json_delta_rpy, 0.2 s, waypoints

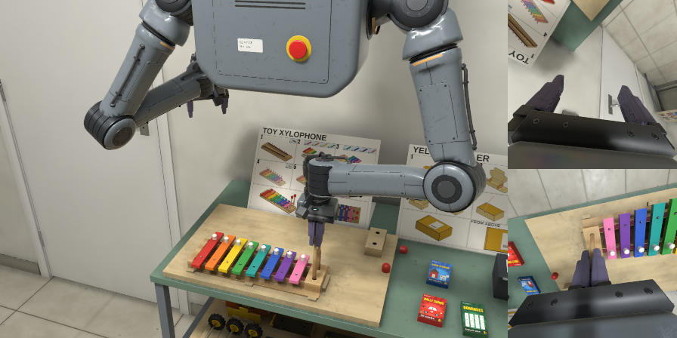R 87 -58 177, -1 1 -100, 0 100 1, 7. L 348 365 394, 39 27 -88, -57 82 0, 94. Base. Camera -971 -314 944, 83 33 -46, 36 -93 -3

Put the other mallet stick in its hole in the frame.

{"right": {"position": {"x": 0.3, "y": 0.0, "z": -11.2}, "rotation": {"roll": 0.1, "pitch": -0.2, "yaw": 0.1}, "grip": 0.00}, "base": {"forward": 0.0, "left": 0.1, "turn_left": 0.0}}
